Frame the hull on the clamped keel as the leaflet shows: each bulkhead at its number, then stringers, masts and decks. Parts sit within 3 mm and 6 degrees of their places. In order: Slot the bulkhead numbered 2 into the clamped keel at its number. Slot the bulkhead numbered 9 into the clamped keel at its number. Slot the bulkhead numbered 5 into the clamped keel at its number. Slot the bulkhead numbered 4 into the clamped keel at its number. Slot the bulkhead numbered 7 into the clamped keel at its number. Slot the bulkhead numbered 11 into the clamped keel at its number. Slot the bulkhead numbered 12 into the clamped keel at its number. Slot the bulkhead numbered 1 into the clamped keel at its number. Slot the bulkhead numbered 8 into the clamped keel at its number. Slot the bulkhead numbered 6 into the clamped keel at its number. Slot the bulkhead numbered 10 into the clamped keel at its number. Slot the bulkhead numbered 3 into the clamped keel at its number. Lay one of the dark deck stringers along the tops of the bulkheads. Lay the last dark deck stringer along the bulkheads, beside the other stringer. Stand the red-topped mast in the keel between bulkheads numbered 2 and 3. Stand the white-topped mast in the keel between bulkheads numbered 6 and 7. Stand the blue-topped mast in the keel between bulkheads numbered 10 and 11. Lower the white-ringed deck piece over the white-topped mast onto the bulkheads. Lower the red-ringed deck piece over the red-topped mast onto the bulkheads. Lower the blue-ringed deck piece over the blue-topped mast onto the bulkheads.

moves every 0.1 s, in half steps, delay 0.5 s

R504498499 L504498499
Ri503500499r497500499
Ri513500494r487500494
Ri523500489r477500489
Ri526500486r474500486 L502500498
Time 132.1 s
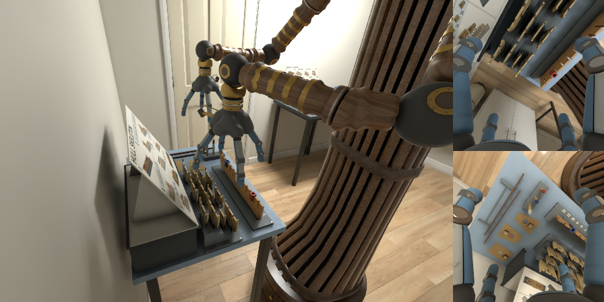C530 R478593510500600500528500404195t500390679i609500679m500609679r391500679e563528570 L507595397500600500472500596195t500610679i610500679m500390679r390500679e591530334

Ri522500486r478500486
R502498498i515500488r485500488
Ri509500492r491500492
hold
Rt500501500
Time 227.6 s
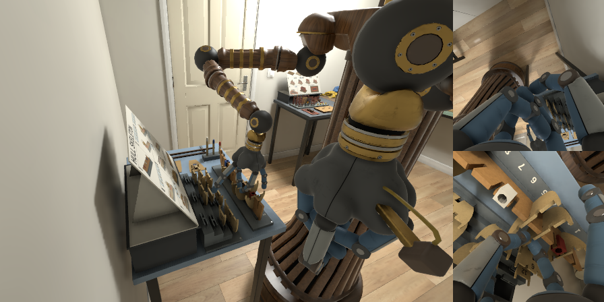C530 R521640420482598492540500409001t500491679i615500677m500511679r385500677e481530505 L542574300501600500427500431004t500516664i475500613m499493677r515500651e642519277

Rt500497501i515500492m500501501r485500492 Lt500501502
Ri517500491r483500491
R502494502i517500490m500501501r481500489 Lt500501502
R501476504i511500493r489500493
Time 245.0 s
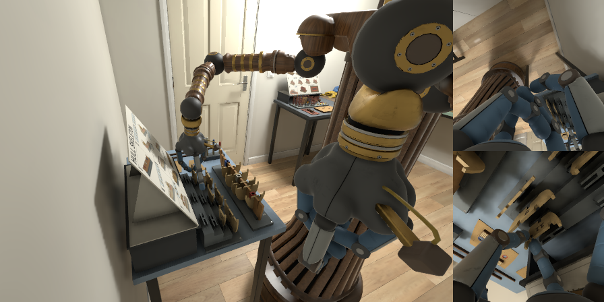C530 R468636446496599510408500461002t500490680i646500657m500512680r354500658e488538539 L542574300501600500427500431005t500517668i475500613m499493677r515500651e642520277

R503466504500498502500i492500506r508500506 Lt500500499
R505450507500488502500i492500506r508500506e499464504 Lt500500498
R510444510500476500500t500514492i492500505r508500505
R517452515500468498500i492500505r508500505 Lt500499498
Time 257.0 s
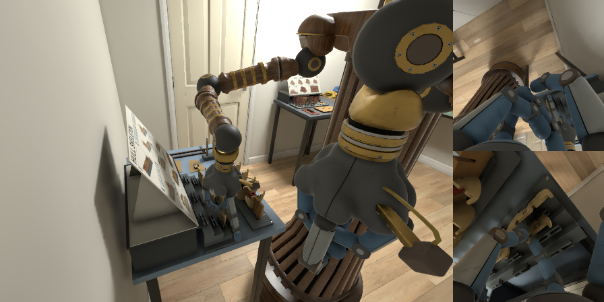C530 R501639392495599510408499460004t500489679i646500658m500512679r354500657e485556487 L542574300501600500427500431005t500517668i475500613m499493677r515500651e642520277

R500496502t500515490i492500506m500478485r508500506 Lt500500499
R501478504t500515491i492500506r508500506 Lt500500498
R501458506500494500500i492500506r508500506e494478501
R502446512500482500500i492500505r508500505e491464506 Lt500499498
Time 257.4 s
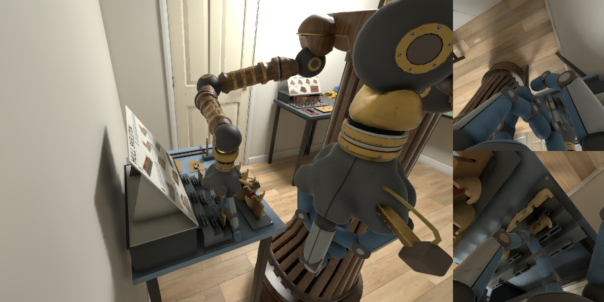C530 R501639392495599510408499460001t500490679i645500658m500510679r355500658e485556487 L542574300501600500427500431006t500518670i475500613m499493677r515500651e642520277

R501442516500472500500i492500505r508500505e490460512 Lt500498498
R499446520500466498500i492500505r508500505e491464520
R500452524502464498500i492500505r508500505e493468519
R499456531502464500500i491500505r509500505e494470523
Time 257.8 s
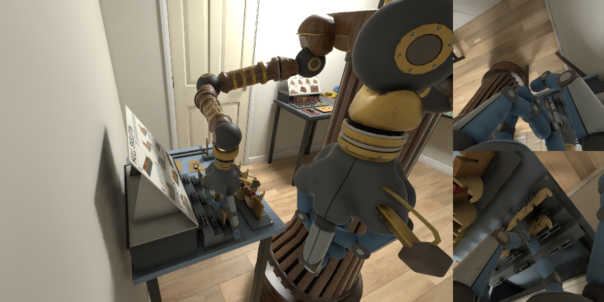C530 R501634392495599509409499459000t500491678i635500666m500510678r365500666e484554488 L542574300501600500427501431005t500518667i475500613m499493677r515500651e642520277

R500462536500464500500i492500504r508500504e494472536
R500470547500464500500
R498476559502464500500i496500502r505500502
R496484574502464500500 Lt500501501
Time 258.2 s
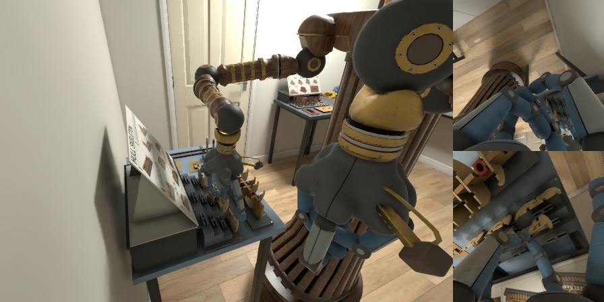C530 R501623396493599508422499438000t500491678i625500672m500510678r374500672e482545492 L542574300501600500427500431004t500516665i475500613m499493677r515500651e642520277

R496492582500464498500e505484586
R495496590500466498500 Lt500501501
R496498594502466500500 Lt500501501
R498500594502464500500
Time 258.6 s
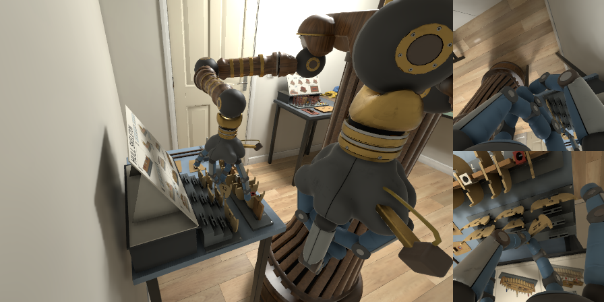C530 R500616406491599506442499418000t500491678i617500676m500510678r382500676e481540503 L542574300501600500427501431003t500515665i475500613m499493677r515500651e642520277

R497500592502464500500e525484599 Lt500501502
R496500594502464500500e532480602
R496502594502464500500e538484605 Lt500501502
R496504596502464498500e548486603 Lt500501502
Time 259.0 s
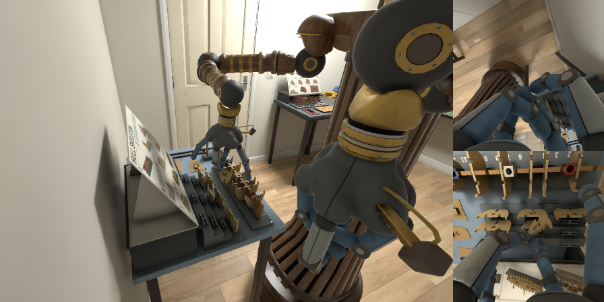C530 R499615425490599503467499406000t500491678i616500677m500510678r384500677e484537524 L542574300501600500427501431004t500517666i475500613m499493677r515500651e642520277

R496506596502464498500e554486602 Lt500501502
R496508596500464500500e562482601 Lt500500501
R496510596500466500500e567482594 Lt500499498
R495506592502466500500 Lt500500499
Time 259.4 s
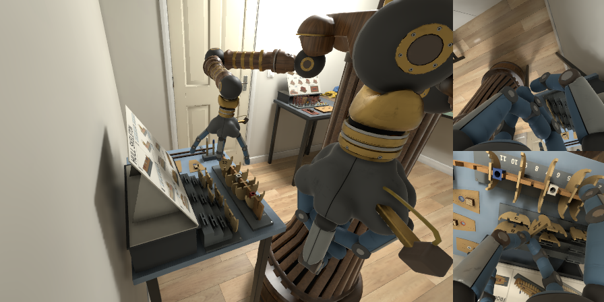C530 R498615445489599500495500400000t500491678i616500677m500510678r384500677e491533547 L542574300501600500427500431005t500518668i475500613m499493677r515500651e642521277

R496510584502470500500 Lt500500499
R498514559500478500500 Lt500500498
R499520533500488500500
R500514514502496500500 Lt500499498
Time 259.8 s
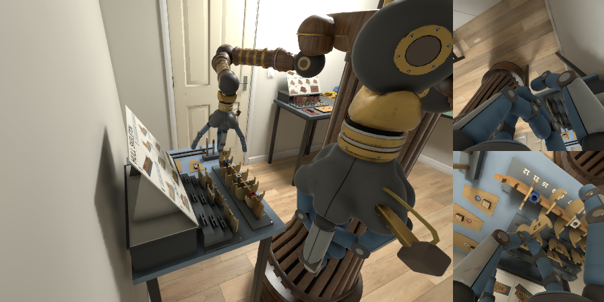C530 R497617465490599497522500403000t500491678i616500677m500510678r384500677e506529570 L542574300501600500427500431006t500518670i475500613m499493677r515500651e642520277

Lt500498498
Lt500498498
hold
hold
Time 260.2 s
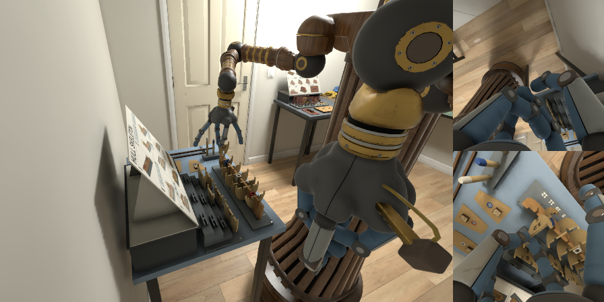C530 R497621479491599496539500408000t500491678i616500677m500510678r384500677e517528582 L542574300501600500427500431006t500518667i475500613m499493677r515500651e642520277

R504504501500496500500
R504510501502494500500
R502514500502496500500 Lt500501501
R502516500
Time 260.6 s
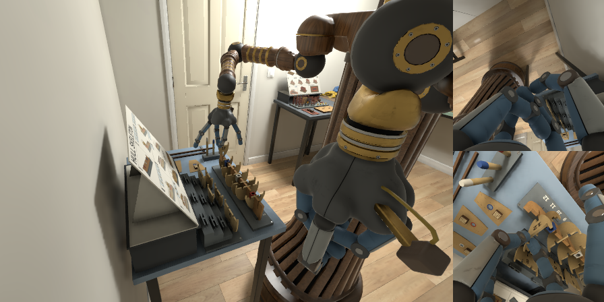C530 R497621479491600497539500408000t500491678i616500677m500510678r384500677e517528582 L542574300501600500427501431004t500516665i475500613m499493677r515500651e642520277

R502518502
R502518502 Lt500500501
R502512502 Lt500500501
hold
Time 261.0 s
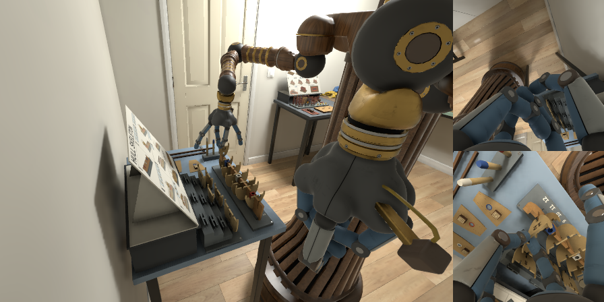C530 R497623479491600497542501409000t500491678i616500677m500510678r384500677e517529582 L542574300501600500427500431004t500516665i475500613m499493677r515500651e642520277

Lt500501501
Lt500501502
hold
R502504502 Lt500501502
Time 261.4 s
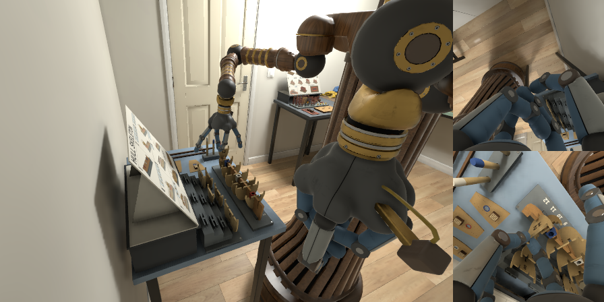C530 R497627479491600497542501409000t500491678i616500677m500510678r384500677e516532581 L542574300501600500427500431004t500516666i475500613m499493677r515500651e642520277

R500508502500498498500
R500510502 Lt500499498
R502510500 Lt500500498
R502510500
R502510502 Lt500499498
R500510502 Lt500498498
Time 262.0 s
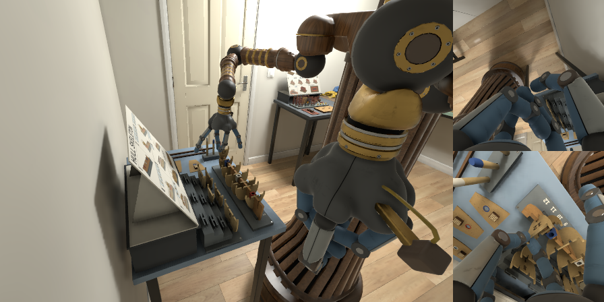C530 R497628479492600497542501409000t500491678i616500677m500510678r384500677e516532581 L542574300501600500427500431006t500518669i475500613m499493677r515500651e642520277

R500510502 Lt500498498
R502510502
R502510502e495500497 Lt500500499
R502510502
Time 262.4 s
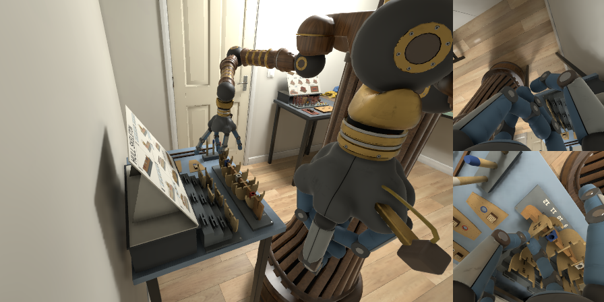C530 R497630479492600497543501410000t500491678i616500677m500510678r384500677e516534581 L542574300501600500427500431006t500518667i475500613m499493677r515500651e642520277

R502510502
R502510500
R502510500
R502510502 Lt500500501
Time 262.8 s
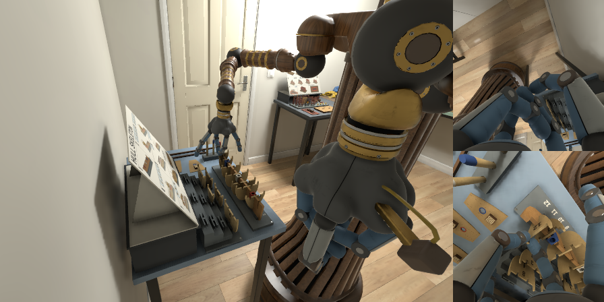C530 R497633479492600497543501410000t500491678i616500677m500510678r384500677e516535581 L542574300501600500427500431003t500516665i475500613m499493677r515500651e642520277

R502506502
hold
Lt500501501
Lt500501502
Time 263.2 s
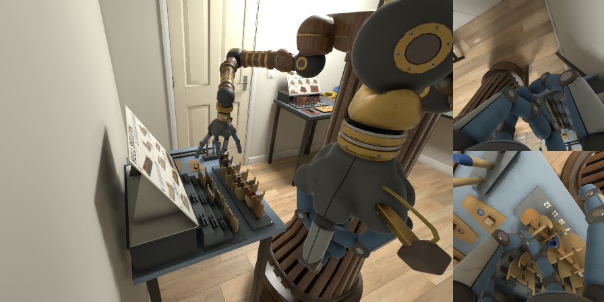C530 R497635479492600497543501410000t500491678i616500677m499510678r384500677e516537580 L542574300501600500427500431004t500516664i475500613m499493677r515500651e642520277

Rm502479487
R500500500t500508496m501489494
Rt500499500m499500500 Lt500501502
R502500502m499501500
Rt500498499m500501499 Lt500501502
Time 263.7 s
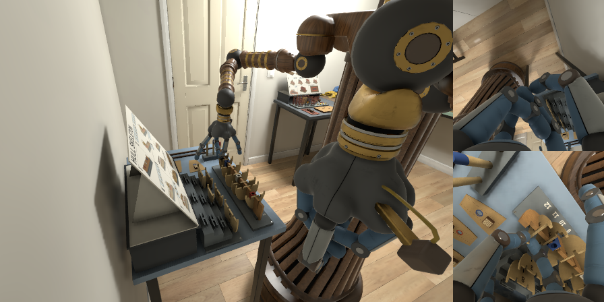C530 R497636479492600497543501410000t500491678i616500677m499510678r384500677e516537580 L542574300501600500427500431004t500517666i475500613m499493677r515500651e642520277

Rt500498499m500502499
Rt500498499m500502499 Lt500499498
Rt500497500m500504500 Lt500500498
Ri510500495m500503500r490500495
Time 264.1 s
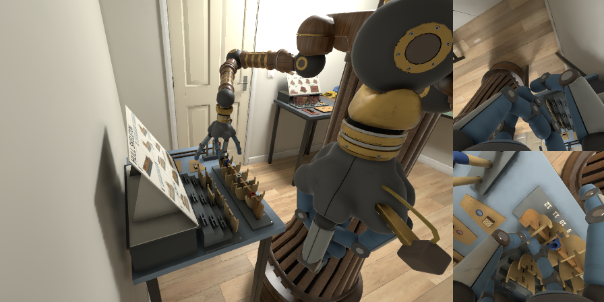C530 R497637479492600497543501410002t500489679i616500677m499511679r384500677e516537580 L542574300501600500427500431006t500518669i475500613m499493677r515500651e642520277

Rt500498501i517500491r480500489 Lt500499498
Ri519500489r480500488
R502488498t500499501i516500489m501501501r482500488 Lt500498498
R501468494500502500500t500499500i512500490r487500490 Lt500499498
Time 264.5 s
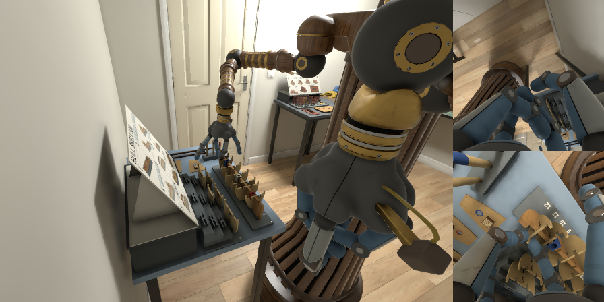C530 R497637479492600497543501410007t500487678i616500677m499513678r384500677e516537580 L542574300501600500427500431005t500517668i475500613m499493677r515500651e642520277

R498464474500512500500i510500492r491500493
R494476440500524502500i507500494r495500496
R492490418500532502500
R492496416500536502500i502500498r499500499
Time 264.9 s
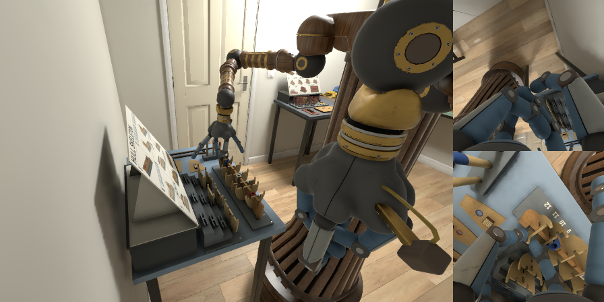C530 R497636479492600497543501410011t500485679i635500667m500515678r364500665e516537580 L542574300501600500427500431004t500517666i475500613m499493677r515500651e642520277

R491498426500538502500
R493498434500536502500e454526423 Lt500500501
R496500440500536502500e459520426
R495500444501536504500
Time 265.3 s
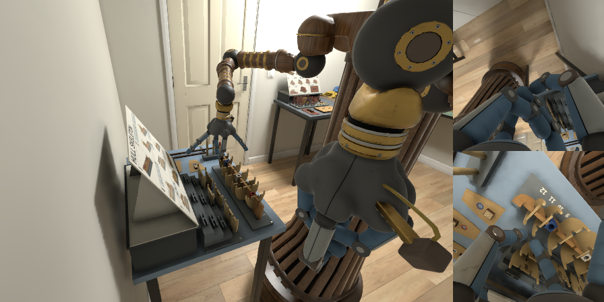C530 R496630467491600498528501404012t500484679i645500658m500516679r354500658e507539570 L542574300501600500427500431004t500516664i475500613m499493677r515500651e642520277

R495500446501536504500 Lt500501501
R495500448500536502500
R494500454500536502500 Lt500501502
R495502458500538502500
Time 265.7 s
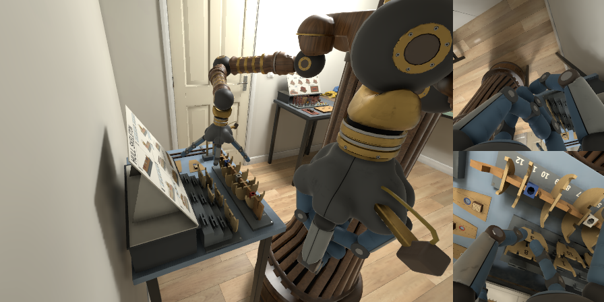C530 R493630452490600502499502400012t500484679i646500657m500516679r354500658e496545554 L542574300501600500427500431004t500516665i475500613m499493677r515500651e642520277

R495502460499538504500 Lt500501502
R498502464499536504500 Lt500501502
R498502466500536502500e490516451 Lt500501502
R497502468500536502500e490510453 Lt500501502
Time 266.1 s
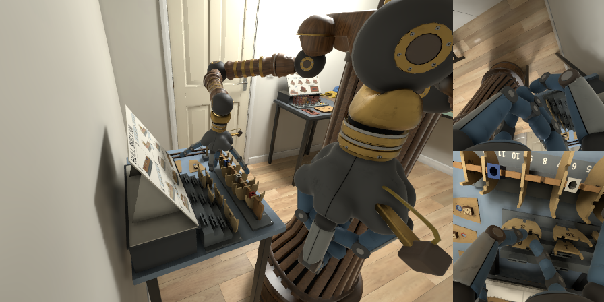C530 R492631441490599506471503404012t500484679i646500657m500516679r354500658e491550540 L542574300501600500427500431005t500517666i475500613m499493677r515500651e642520277

R495504470500536502500
R497506472500536502500 Lt500499498
R498504474500536502500 Lt500500499
R498504474500536502500 Lt500500499
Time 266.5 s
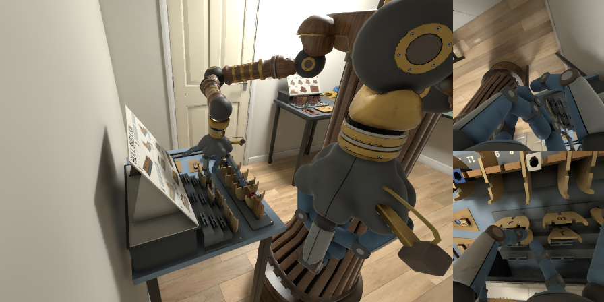C530 R491631432491599509445502417012t500484679i646500657m500516679r354500658e488555529 L542574300501600500427500431006t500518669i475500613m499493677r515500651e642520277

R498504474500536502500 Lt500500498
R498504474501534504500
R498512478499526504500 Lt500499498
R500524490498516502500e501510484 Lt500498498
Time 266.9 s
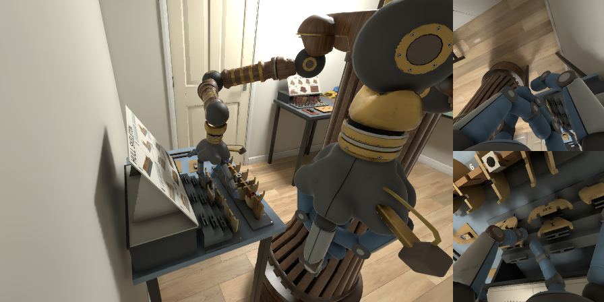C530 R490632425492599513423502436012t500484679i646500657m500516679r354500658e487559521 L542574300501600500427500431006t500518669i475500613m499493677r515500651e642520277

R502522498500508500500e502510489 Lt500498498
R500510500e501506494
hold
hold
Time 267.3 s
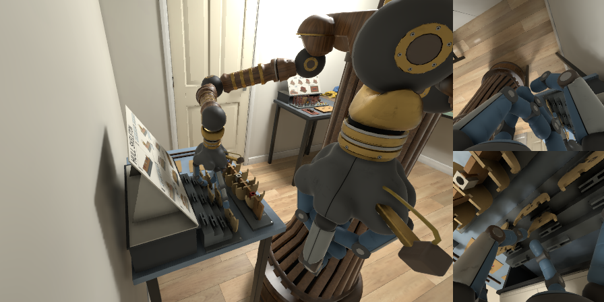C530 R489634419494599515410501457012t500484679i646500657m500516679r354500658e487563513 L542574300501600500427500431005t500518667i475500613m499493677r515500651e642520277

hold
R501508504498500502500
R503518506 Lt500501501
R505520505
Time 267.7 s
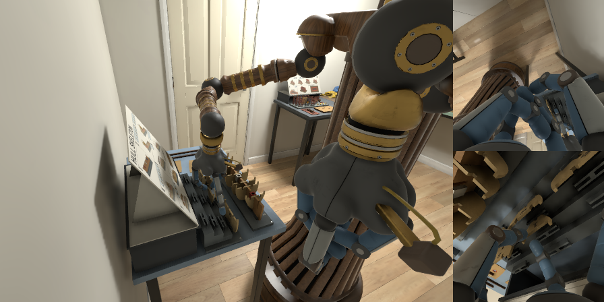C530 R489637419495599515408501460012t500484679i646500657m500516679r354500658e487564512 L542574300501600500427500431003t500516665i475500613m499493677r515500651e642520277

R503518504498500500500 Lt500501501
R501510504 Lt500500501
Lt500500501
Lt500501502
hold
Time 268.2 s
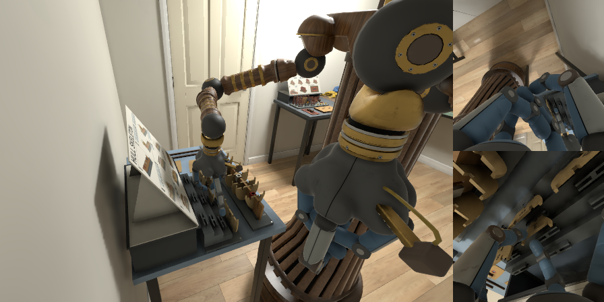C530 R489640419494599515408500460012t500484679i646500657m500516679r354500658e488566513 L542574300501600500427500431004t500516665i475500613m499493677r515500651e642520277

Rt500502500m500497500 Lt500501502
Rt500505500m500494500 Lt500501502
Lt500501502
Rt500505500m500494499
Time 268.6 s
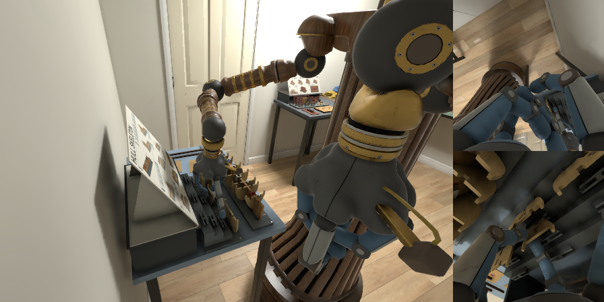C530 R489642419494599514408500460012t500484679i646500657m500516679r354500658e488567514 L542574300501600500427500431005t500517668i475500613m499493677r515500651e642520277

Rt500505500m500494499 Lt500499498
Rt500502499m500495498 Lt500500499
Rt500507495i496500504m500487492r505500504 Lt500500499
Rt500512491i493500506m500479486r508500506 Lt500500498
R502496502t500515490i492500506m500478485r508500506
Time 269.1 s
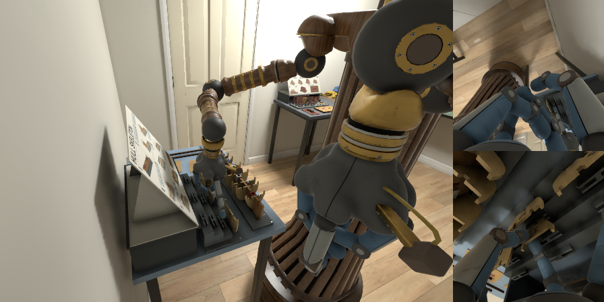C530 R489642419494599514408500460003t500489679i646500657m500511680r354500658e488567514 L542574300501600500427500431006t500518670i475500613m499493677r515500651e642520277

R502478502500498500500i492500506r508500506 Lt500499498
R506460501500494502500i492500506r508500506 Lt500498498
R517448495500484502500i492500505r508500505
R531444489500472500500i492500505r508500505e487464484
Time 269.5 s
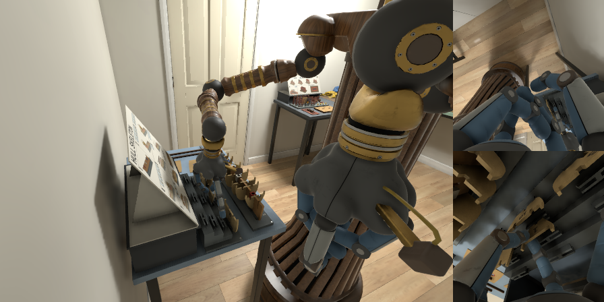C530 R489642419494599514408500460000t500490678i643500660m500509679r358500661e488567514 L542574300501600500427500431006t500518668i475500613m499493677r515500651e642520277

R536446488500466498500i492500505r508500505e486460480
R536452488500464500500i492500505r508500504e482442481
R536460488500464500500i492500505r508500504e481430475
R536464486502464500500i491500504r507500504e485444474 Lt500501500
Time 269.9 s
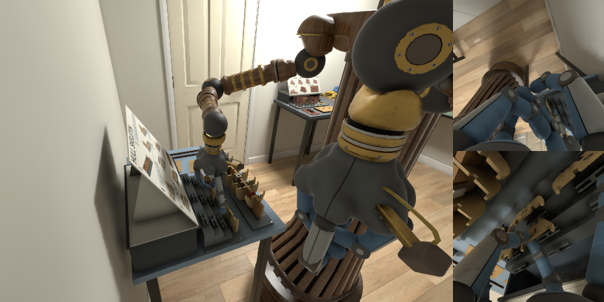C530 R491635418492599513411499455000t500490678i633500667m500509678r368500668e487563513 L542574300501600500427501431004t500516666i475500613m499493677r515500651e642520277

R536472486502464498500 Lt500501501
R536478488500464498500i495500502r505500503
R536484488500464498500
R536488488500464500500 Lt500500501
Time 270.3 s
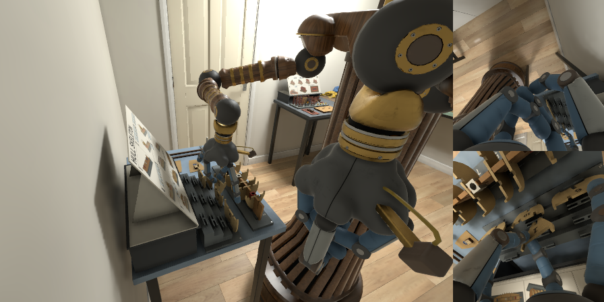C530 R498624415488599511426499433000t500490678i624500673m500509678r378500673e483551509 L542574300501600500427501431003t500515665i475500613m499493677r515500651e642520277

R538492487500464500500
R538496487500464500500e498486476 Lt500501502
R536498486500464498500
R536500486500464498500 Lt500501502
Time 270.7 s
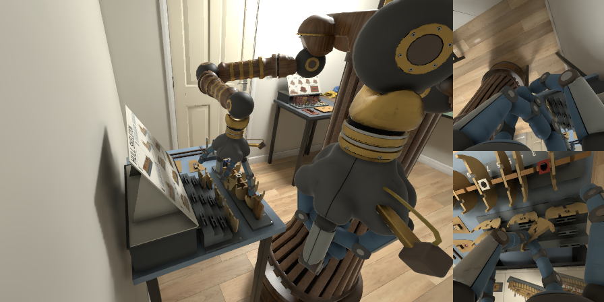C530 R506619411486599508448500415000t500490678i617500676m500509678r383500676e482546504 L542574300501600500427501431004t500516666i475500613m499493677r515500651e642520277

R536502488500464500500 Lt500501502
R536504488498464500500 Lt500501502
R538504487498464498500
R536504488500464498500 Lt500500498
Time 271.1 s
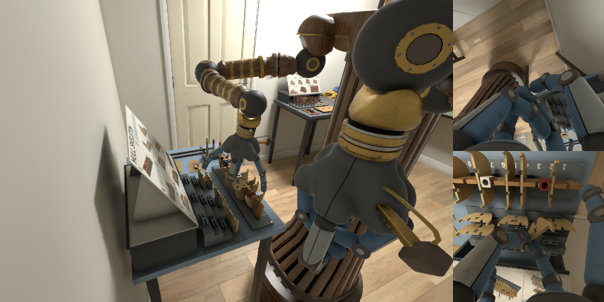C530 R514618407485599504474500404000t500490678i616500676m500509678r384500677e482543499 L542574300501600500427500431005t500517668i475500613m499493677r515500651e642520277

R536506488500464500500e502494473 Lt500501499
R536508488500464500500e502492473 Lt500501499
R534508488500466500500 Lt500499498
R533510488498470500500
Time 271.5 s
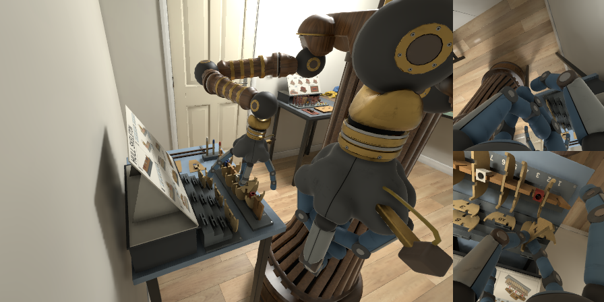C530 R522619404485599499501499400000t500490678i616500676m500509678r384500677e482543495 L542574300501600500427501431006t500518670i475500613m499493677r515500651e642520277

R523514494498478500500 Lt500498498
R514518498500486498500 Lt500498498
R508512501500494498500 Lt500499498
R502504502
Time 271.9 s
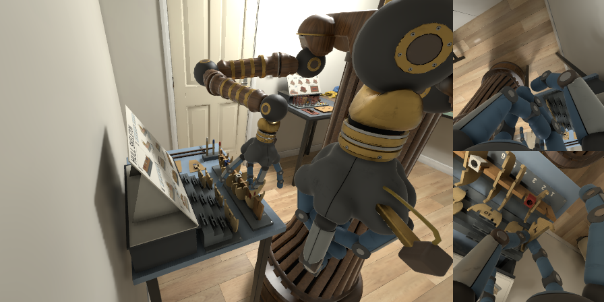C530 R530621400485599496528500404000t500490678i616500676m500509678r384500677e482542489 L542574300501600500427500431007t500519669i475500613m499493677r515500651e642520277

hold
hold
R503508504
R503518504502500500500
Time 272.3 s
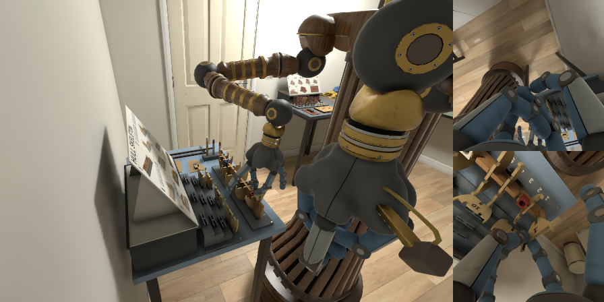C530 R533625399486599494540500408000t500490678i616500676m500509678r384500677e483544487 L542574300501600500427500431004t500516666i475500613m499493677r515500651e642520277

R500524502 Lt500500501
R500522502
R500514502
Lt500500501
R503498504 Lt500501501
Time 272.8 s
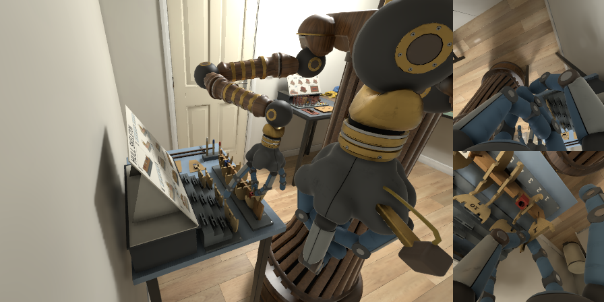C530 R533626399486599494539500408000t500490678i616500676m500509678r384500677e483545487 L542574300501600500427500431004t500516665i475500613m499493677r515500651e642520277

Lt500501502
hold
Lt500501502
R500502502 Lt500501502
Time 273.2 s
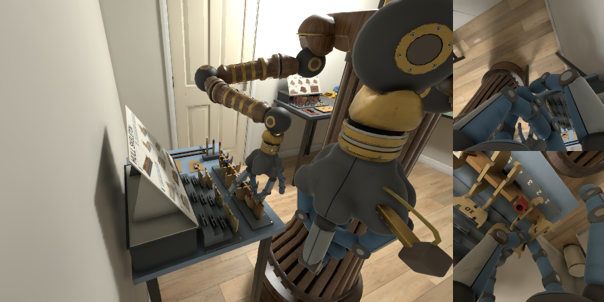C530 R533630398486599495539500408000t500490678i616500676m500509678r384500677e483547487 L542574300501600500427500431004t500516666i475500613m499493677r515500651e642520277

R500506502500500498500t500515491m500480487 Lt500501502
R500508502
R500510502 Lt500499498
R500510502 Lt500500499
R500510502e501500496 Lt500501499
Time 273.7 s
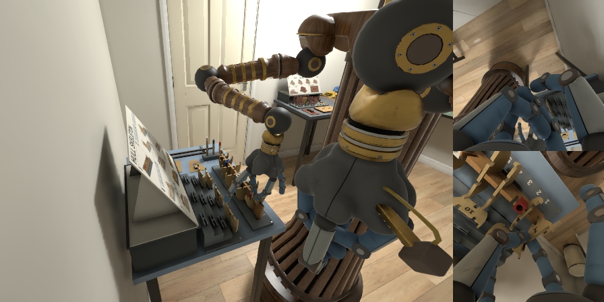C530 R533630398486599495539500408000t500490678i616500676m500509678r384500677e483547487 L542574300501600500427500431005t500517669i475500613m499493677r515500651e642520277

R503510504 Lt500500498
R503510504500500500500
R500510502 Lt500498498
R500510502 Lt500498498
